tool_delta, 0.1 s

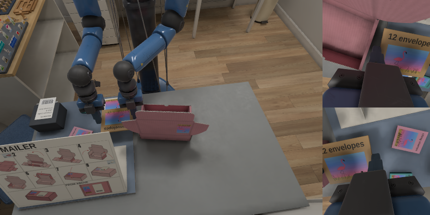R -293 668 331, 3 95 -31, -99 -1 -13, 0. L -133 669 351, 6 95 -30, -99 2 -13, 0. Base. Camera 761, -2 86 50, 100 2 0

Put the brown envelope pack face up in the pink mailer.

R497459468501500501501 L500466469498500501501 B500500500
